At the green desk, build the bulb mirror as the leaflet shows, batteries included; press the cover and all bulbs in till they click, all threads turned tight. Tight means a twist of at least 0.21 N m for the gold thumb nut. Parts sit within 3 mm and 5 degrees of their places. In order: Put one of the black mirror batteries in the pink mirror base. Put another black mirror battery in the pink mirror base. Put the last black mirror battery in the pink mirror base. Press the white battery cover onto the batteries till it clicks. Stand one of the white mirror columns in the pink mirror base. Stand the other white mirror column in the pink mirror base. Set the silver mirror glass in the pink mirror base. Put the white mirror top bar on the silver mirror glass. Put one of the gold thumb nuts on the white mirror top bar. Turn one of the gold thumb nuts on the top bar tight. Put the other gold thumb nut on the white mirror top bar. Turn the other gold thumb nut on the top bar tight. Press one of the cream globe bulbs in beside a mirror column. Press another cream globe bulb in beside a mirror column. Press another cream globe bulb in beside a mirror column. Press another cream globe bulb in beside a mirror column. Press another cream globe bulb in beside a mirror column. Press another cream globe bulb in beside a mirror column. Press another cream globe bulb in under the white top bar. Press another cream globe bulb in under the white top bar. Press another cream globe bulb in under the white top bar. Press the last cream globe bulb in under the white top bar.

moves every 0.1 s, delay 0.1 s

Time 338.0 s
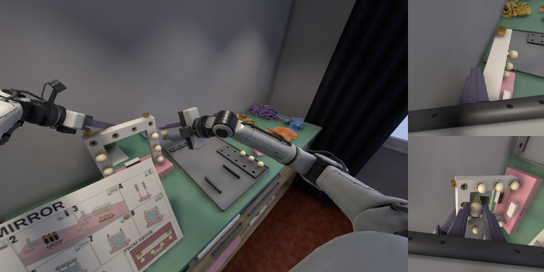C533 R455572364417539540532592476030e580574321 L407572376529561574593500463000e433526266 E470533

R465495482509486493500
R465497482510486493500
R466499483510486493500
R465500483510486494500
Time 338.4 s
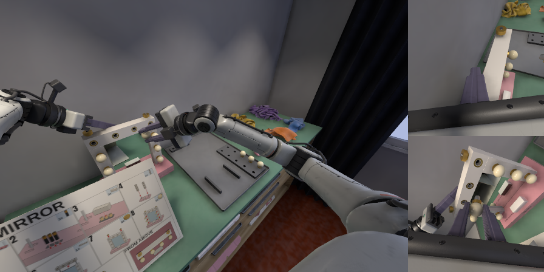C533 R441571357415543530543590495030e567571326 L407572376529561574593500463000e433526266 E470533

R464501483510486495500
R464502482510486495500
R464503482510485495500
R464505483510485496500
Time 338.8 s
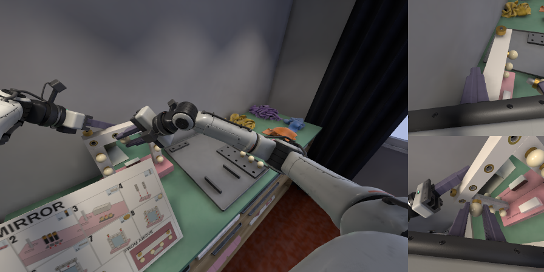C533 R425572349413546517549585518030e554567328 L407572376529561574593500463000e433526266 E470533

R464506483511486496500
R466506484511487497500
R473505487509490498500
R481504491506493498500
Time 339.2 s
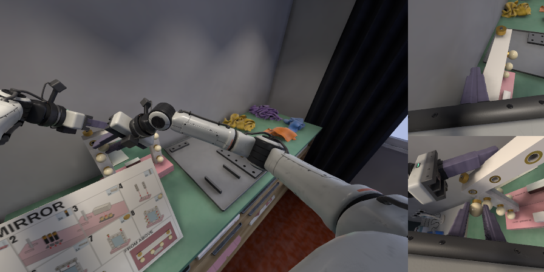C533 R410575342413549507547578542030e541564327 L407572376529561574593500463000e433526266 E470533

R490501496503496499500
R497500499
R501500500
hold
